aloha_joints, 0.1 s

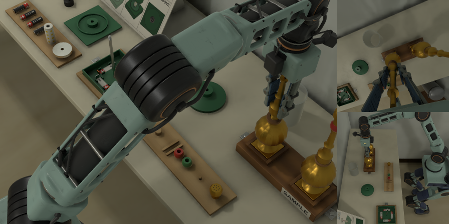R joints 26 32 36 81 -19 74 -167, 568 -26 199, -1 0 -100, -4 -100 0, 30. Torso joints 243. Base. Camera -34 -475 1087, 36 50 -79, 81 -58 0
[0.462, 0.558, 0.622, 1.410, -0.327, 1.288, -2.916, 0.22, 0.243, 0.000, 0.000, 0.000]

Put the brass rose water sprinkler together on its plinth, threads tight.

[0.462, 0.559, 0.621, 1.414, -0.328, 1.282, -2.916, 0.00, 0.243, 0.000, 0.000, 0.000]
